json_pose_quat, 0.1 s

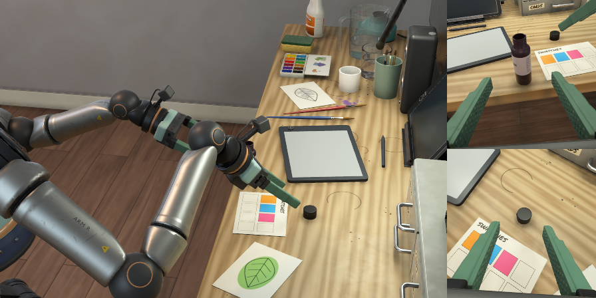R 548 -403 67, 68 -22 -70, -32 -95 -1, 58. L 550 -188 70, 53 -75 -38, -82 -58 -1, 80. Camera -261 -1199 837, 55 67 -51, 77 -64 -1
{"right": {"position": [0.548, -0.403, 0.067], "rotation": [0.059, 0.909, -0.152, 0.384], "gripper": 0.058}, "left": {"position": [0.550, -0.188, 0.070], "rotation": [0.254, 0.737, -0.384, 0.495], "gripper": 0.080}}

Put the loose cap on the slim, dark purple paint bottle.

{"right": {"position": [0.553, -0.406, 0.063], "gripper": 0.054}, "left": {"position": [0.553, -0.193, 0.068], "gripper": 0.075}}
